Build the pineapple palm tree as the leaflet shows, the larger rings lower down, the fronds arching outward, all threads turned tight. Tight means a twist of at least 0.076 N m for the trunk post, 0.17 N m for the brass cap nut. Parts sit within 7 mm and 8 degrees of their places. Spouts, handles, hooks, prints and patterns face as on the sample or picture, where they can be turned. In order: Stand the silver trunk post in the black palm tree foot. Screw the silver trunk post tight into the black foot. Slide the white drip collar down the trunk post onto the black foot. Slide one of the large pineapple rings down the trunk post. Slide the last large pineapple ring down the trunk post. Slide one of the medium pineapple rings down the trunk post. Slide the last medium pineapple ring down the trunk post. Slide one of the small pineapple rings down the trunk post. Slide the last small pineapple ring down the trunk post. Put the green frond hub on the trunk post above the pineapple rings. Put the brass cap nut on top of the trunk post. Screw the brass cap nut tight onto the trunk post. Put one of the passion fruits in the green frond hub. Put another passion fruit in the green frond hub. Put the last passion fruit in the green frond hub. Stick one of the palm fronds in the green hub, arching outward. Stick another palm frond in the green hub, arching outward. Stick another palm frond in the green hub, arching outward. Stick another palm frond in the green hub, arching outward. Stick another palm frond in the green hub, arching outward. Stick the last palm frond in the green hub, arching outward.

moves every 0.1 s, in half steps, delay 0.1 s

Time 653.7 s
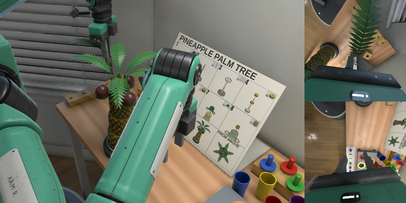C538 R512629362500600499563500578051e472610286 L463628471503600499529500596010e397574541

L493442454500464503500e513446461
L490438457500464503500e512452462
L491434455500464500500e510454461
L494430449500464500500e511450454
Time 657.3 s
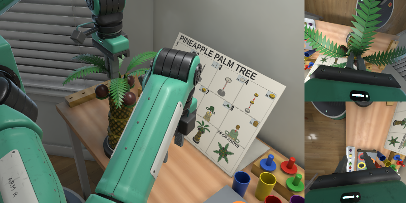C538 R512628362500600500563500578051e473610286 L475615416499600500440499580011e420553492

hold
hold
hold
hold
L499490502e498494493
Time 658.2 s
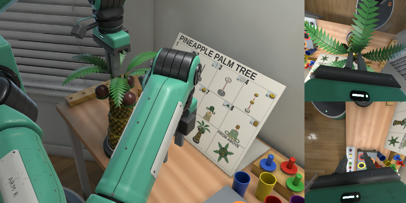C538 R512628362500600500563500578051e473610286 L475611417499600500440499580014e419551491

L493494508
hold
hold
L496500499500502500486
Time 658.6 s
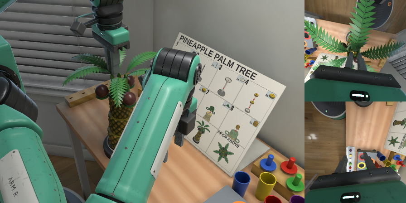C538 R512628362500600499563500578051e473610286 L475610418499600501440499580014e418551492

hold
L496498502500500500500
hold
L497500500
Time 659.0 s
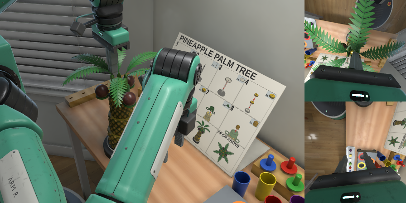C538 R512628362500600500563500578051e473610286 L475610418499600501440499580000e418551492

L497510500
L497520500
L497524500
L497524500
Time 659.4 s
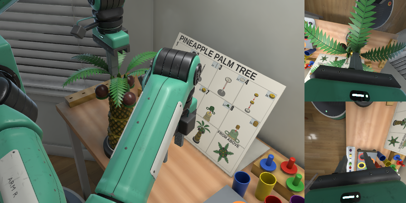C538 R512628362500600500563500578051e473610286 L475613418499600500440499580000e419552493

L497516500
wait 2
L497502500
L497498500
L499482502
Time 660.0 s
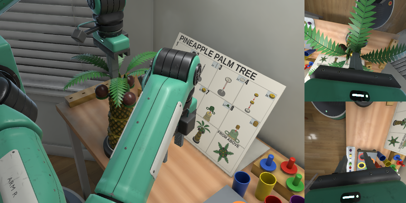C538 R512628362500600500563500578051e473610286 L475615418499600500440499580000e419553493

L497462503e494484492
L493446505e487476494
L483438507e483474498
L460440513
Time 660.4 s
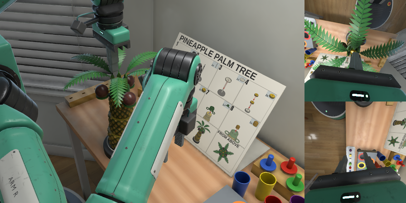C538 R512628362500600500563500578051e473610286 L475608418499600501440499580000e418550492

L436444521500500500540
L417456525500500500540
L408466526500500500540e452470546
L403476526500500500540e451472547
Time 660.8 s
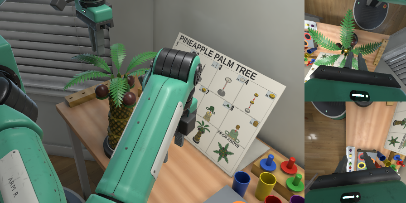C538 R512628362500600500563500578051e473610286 L463597422500600500440499580028e410543499

L400486524500500500534e451478547
L398496525e453486547
L401504525500500503500e455490545
L407514525e457494542
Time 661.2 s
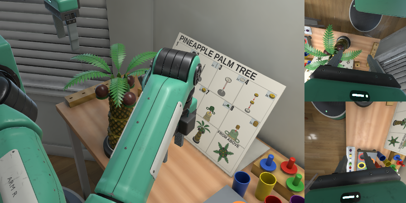C538 R512628362500600500563500578051e473610286 L442593428500600500440500580080e398538511

L414520523e461498538
L435520517
L455516511
L478508504
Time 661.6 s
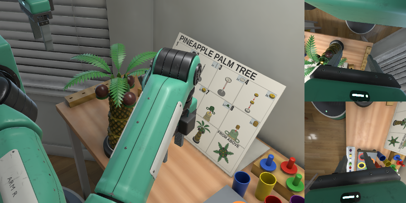C538 R512628362500600499563500578051e473610286 L425597433500600501440499580080e389537519

hold
hold
hold
hold
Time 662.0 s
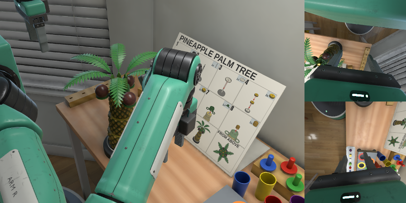C538 R512628362500600500563500578051e473610286 L422598433499600501440499580080e388537520

hold
hold
hold
hold
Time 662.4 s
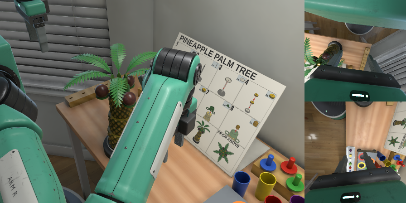C538 R512628362500600499563500578051e473610286 L422598433499600501440499580080e388537520

hold
hold
hold
hold
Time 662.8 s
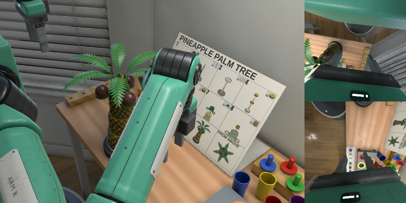C538 R512628362500600499563500578051e473610286 L422598433499600501440499580080e388537520

done
